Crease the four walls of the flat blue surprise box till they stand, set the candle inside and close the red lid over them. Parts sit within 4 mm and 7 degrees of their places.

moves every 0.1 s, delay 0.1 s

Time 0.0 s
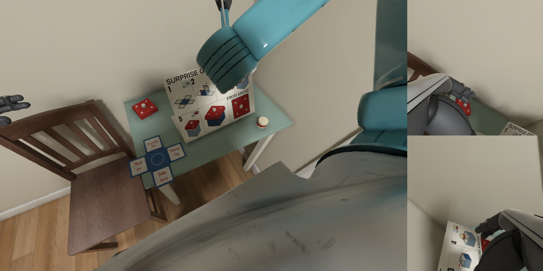C556 R516559352467544584593532520096t515488623i521606624m504606625e564501328 L408553301581521555559467426096t515512623i521394624m504394625e381577195

hold
Lt507496501i500497499m500499500
Lt537474501i501491496m500491499
Lt558443487i503475486m500478495
Lt550418467i505470479m500461483
Lt510412453i504473478m500465479
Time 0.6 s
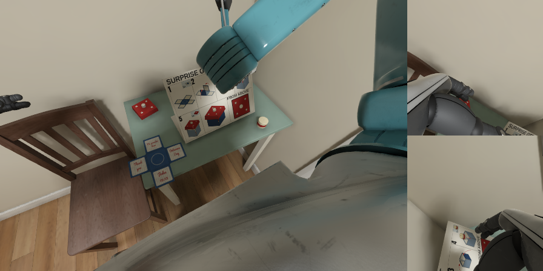C556 R516559352467544584593532520096t515488623i521606624m504606625e564501328 L408553301581521555559467426082t565475619i523379617m504377623e381577195

Lt485439464i503484485
Li501495495m500491491
Lt489491496i500501500m500497498
Lt496497499i499519511m501510508
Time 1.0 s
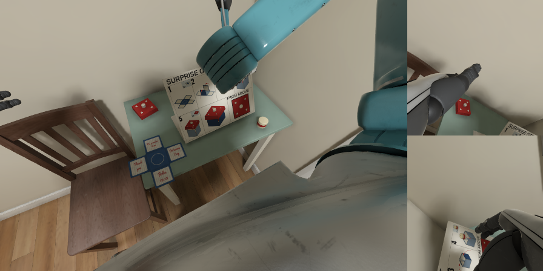C556 R516559352467544584593532520096t515488623i521606624m504606625e564501328 L408553301581521555559468426032t562401577i526360601m504347603e381577195

Lt501501501i497541511m501537518
Lt503504503i497550501m501558511
Lt502504503i498538493m500552498
Lt504503501m500530492
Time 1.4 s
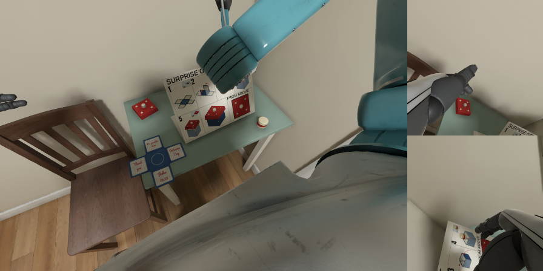C556 R516559352467544584593532520096t515488623i521606624m504606625e564501328 L408553301581521555559468426000t562402578i523409610m505396619e381577195

Lt503501500
Lt502501501i500502499m500504498
hold
R499502499499502502500t500506501i500494501m500494500 L501501501500501501500t500501501
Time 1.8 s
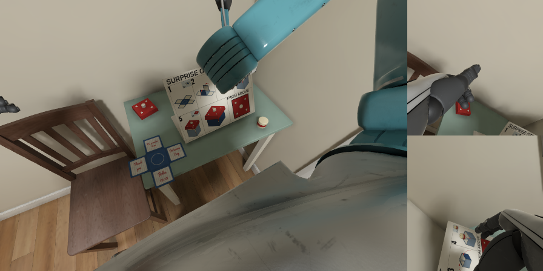C556 R516559352467544584593532520096t515488623i521606624m504606625e564501328 L408553301581521555559468426000t565404580i523419605m505415612e381577195

R497504499499505505500t500511501i500489501m500488500 L501504502500501503500t501501500
R495506498498509508500t500511501i500488501m500488500 L502507504500502504500t500501500
R494508498497512511500t500512500i500488500m500488500e489503503 L503508505500503506500t499500500
R493510497497513513500t500512500i500489500m500488500e487497500 L503509506500504507500
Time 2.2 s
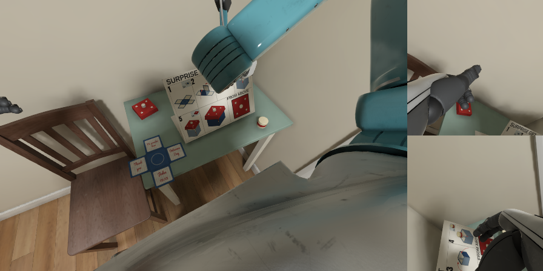C556 R514561352471543586591540510079t515499624i521593626m504594625e561502329 L409555302581525553559470425000t565405580i523420605m505416611e381577197

R493511497497513513500t500512500i500489500m500488500e487497500 L504511507499504507500
R492511496496513513500t500512500i500489500m500488500 L504512507499504507500
R492513496496514513500t500511500i500489500m500488500 L504513507500504507500
R491513496496514513500t500510500i500488500m500488500 L505514508500504507500
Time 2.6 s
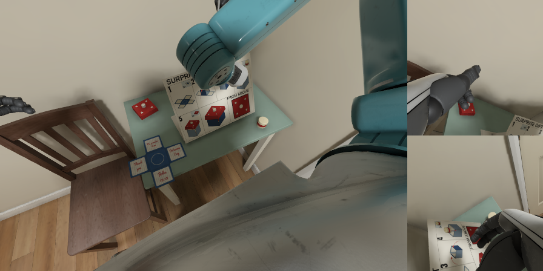C556 R512566351480542589582557491050t515514624i521579626m504579625e556503330 L410561305581534548557476421000t564404580i523420605m505416611e381577200

R491513497496513513500t500509500i500487500m500488500 L505514508500503507500
R491513496496513513500t500510500i500487500m500488500 L505514508499503507500
R491514496497513513500t500510500i500493500m500495500 L505514508499504507500
R490514496497513513500t500509500i500495500m500495500 L505515509500504507500
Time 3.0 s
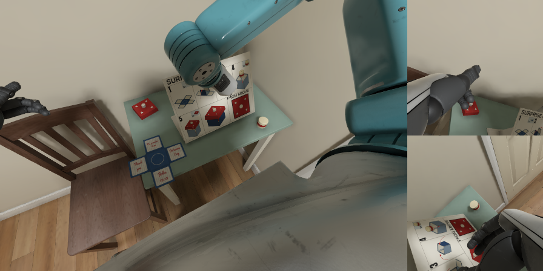C556 R508571349490544589566570473023t515526625i521563626m504564626e553507332 L412567308579542544555481419000t564404580i523420605m505416611e381579204

R490514496496513513500t501508498i500492498m500496499 L505515509500504507500
R491514496496513513500t500501500i500499500m500497500 L506515508500504507500
R491515496497514513500t500505499i500497499m500498499 L506515508500503507500
R490514497497514513500t501513496i499493497m500496498 L506515509500503507500
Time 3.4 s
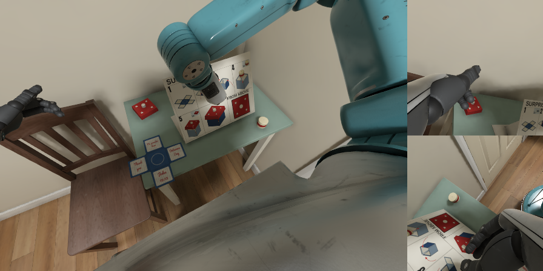C556 R505578347499547588545579458011t516533624i521558625m504560625e552512334 L414573311577550539552486415000t564404580i523420605m505416611e382580207

R490514497496513513500t500502500i500500499m500499500 L505515509499504507500
R491514497496513513500t499496501i500505501m500502501 L505516509499504507500
R491514496497513513500 L506516508500504507500
R491514496497513514500 L506515508500504507500
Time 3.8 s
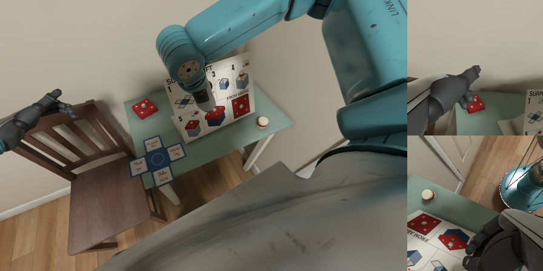C556 R501584346508552585520583448008t515536624i521559625m504560625e552517336 L417580315574558534548491413000t564404580i523420605m505416611e384582211

R491514496496513514500 L506515509500504507500
R491514497496513513500 L506515509500503507500
R491515497497513513500 L506515509500503507500
R490514496497513513500 L506516509500504507500
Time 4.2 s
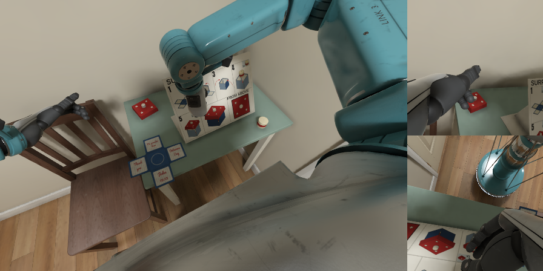C556 R497590344513558580493581442012t515534624i521561625m504561625e554522337 L419587318569565531544496410000t564404580i523420605m505416611e385584215

R490514496496513513500 L506516509500504507500
R491514497496514513500 L506516508500504507500
R492514497497514513500 L506516508499503508500
R491514496497513513500 L506515509499503507500
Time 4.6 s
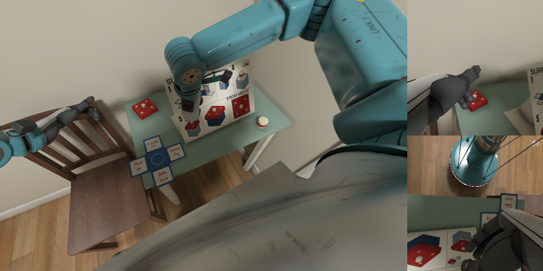C556 R493596342518565574466575443012t515534624i521561625m504561625e556527338 L421594322564572527539500408000t564404580i523420605m505416611e387585220

R491515496496513514500 L506515509500504507500
R491514497496513514500 L506516508500504507500
R491514497497513513500 L506516508500504507500
R491514497497513513500 L506515509500504507500
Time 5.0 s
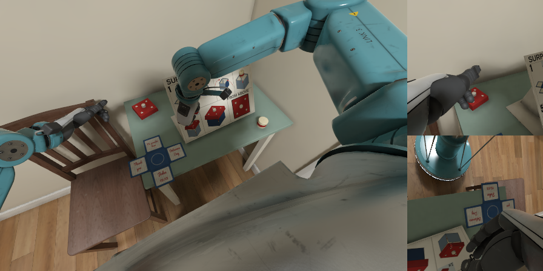C556 R489603341518572567442563448012t515534624i521561625m504561625e559533338 L424601325557579523533503406000t564404580i523420605m505416611e389586224

R491514496497513513500 L506515509500504507500
R492514496496513513500 L506516509500503507500
R492514496496513513500 L506516508500503507500
R492515497497513513500 L506515509500504507500
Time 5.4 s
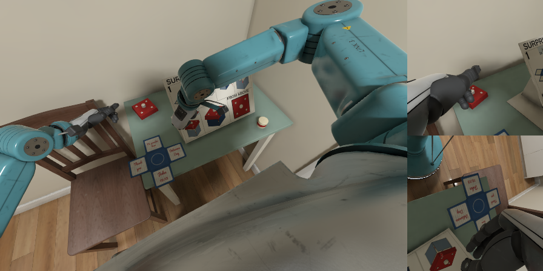C556 R486609339517578560423548459012t515534624i521561625m504561625e562540338 L426608329550584520528506404000t564404580i523420605m505416611e392587228

R492515497497513514500 L506516509500504507500
R492514497497514514500 L506516508499504507500
R492514496497514513500 L507516508499503507500
R492514496497513513500 L507516508500503507500
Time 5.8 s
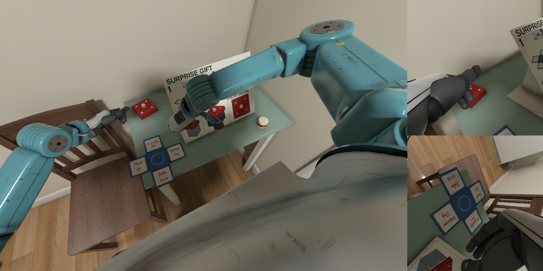C556 R482615337513583554408530475012t515534624i521561625m504561625e564549336 L428615333543589516521508403000t564404580i523420605m505416611e395588232

R492515497496513513500 L506516509500504507500
R492515497496513513500 L506515509500504507500
R492515497497513513500 L506515509500504507500
R492514496497513513500 L506516508500504508500
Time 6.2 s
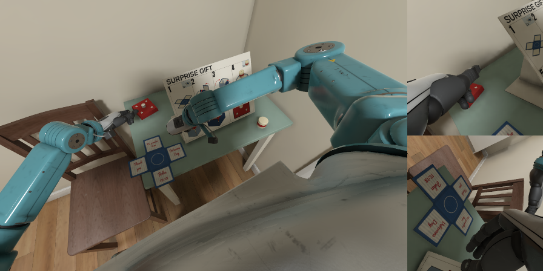C556 R478621336507588547401512492012t515534624i521561625m504561625e567558334 L431622336534593514515509402000t564404580i523420605m505416611e398589236

R493514496497514513500 L506516508500504507500
R493514497497514514500 L506516508500503507500
R492515496497513514500e503524489 L507515508500503507500
R492515496497513513500 L507515508500504507500
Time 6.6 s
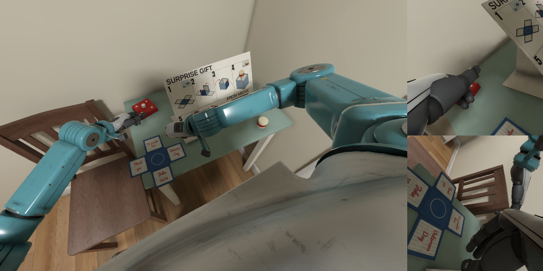C556 R475628334498591542401492513012t515534624i521561625m504561625e568569329 L433628339525596512509510401000t564404580i523420605m505416611e402589241

R492514496497513513500 L506515508500504507500
R493514496497514513500 L506516508500504507500
R494514496497514513500 L506515508500504507500
R493514497497513513500 L506515508500504507500
